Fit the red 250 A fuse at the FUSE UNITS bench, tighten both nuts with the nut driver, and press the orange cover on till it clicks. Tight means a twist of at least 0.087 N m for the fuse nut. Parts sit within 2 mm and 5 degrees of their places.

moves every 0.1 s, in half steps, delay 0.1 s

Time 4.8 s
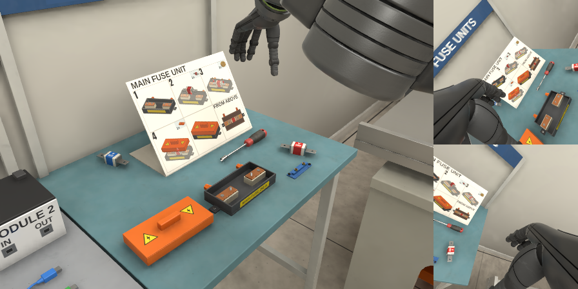C531 R606537481500600500456500590081t513490603i518589604m503590605r489590602l476588586e692484462 L521556419500600500544500410081t513510603i518411604m503410605r489410602l476412586e534517323

B508504528
B511506540
B513509551
B516510560
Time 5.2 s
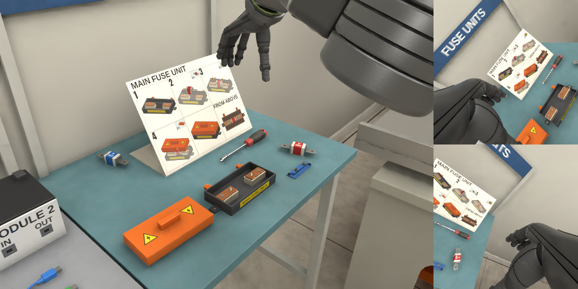C531 R589537479500600500446500584081t513490603i518589604m503590605r489590602l476588586e677484469 L512556407500600500554500416081t513510603i518411604m503410605r489410602l476412586e536517313

B518511567
B518512572
B519512574
B519512574
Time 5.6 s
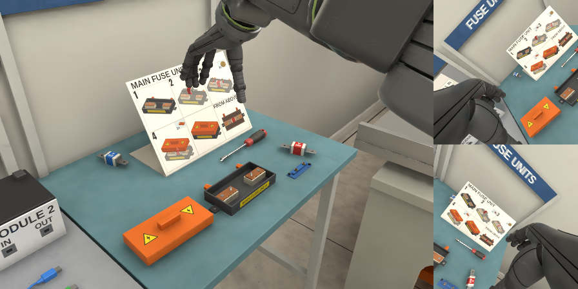C531 R559537468500600500429500571081t513490603i518589604m503590605r489590602l476588586e647484477 L499556381500600500571500430081t513510603i518411604m503410605r489410602l476412586e543517294

B518512572
B517511568
L505498499 B516510561
B514509552
